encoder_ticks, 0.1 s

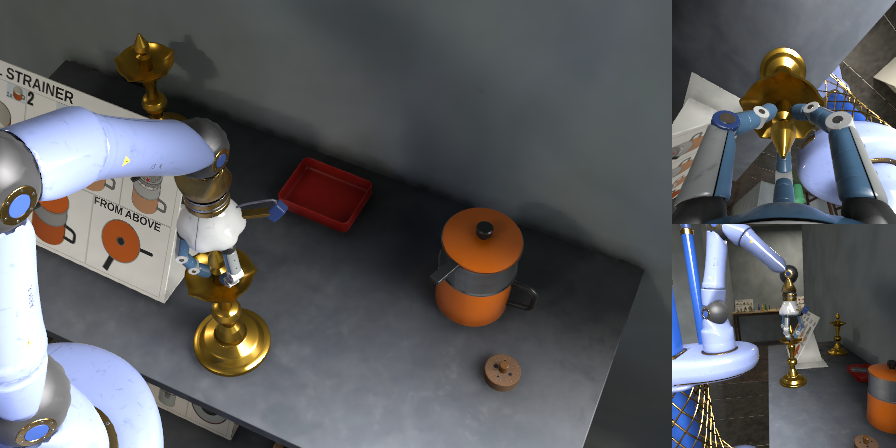R joints 33 6 22 128 -3 48 167, 379 -64 213, -1 0 -100, -100 -7 1, 19, tips 0 -18 146, 14 9 146, -16 8 147. Torso joints 586. Base. Camera -217 -548 1296, 54 27 -79, 44 -90 -1
2419,2113,2301,3501,2016,2592,3951,19,0,-18,146,14,9,146,-16,8,147,586,0,0,2048

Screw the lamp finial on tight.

2419,2112,2301,3503,2016,2589,3945,4,0,-10,143,6,5,142,-8,2,142,586,0,0,2048
